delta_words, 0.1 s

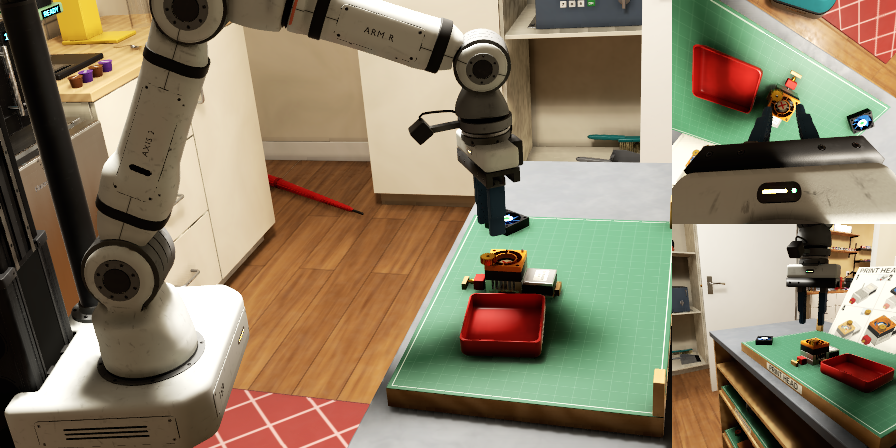R 146 548 1153, 0 100 0, -22 0 98, 34. Camera 685, -5 42 91, 99 12 0

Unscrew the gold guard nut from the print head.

R down 5 cw 1
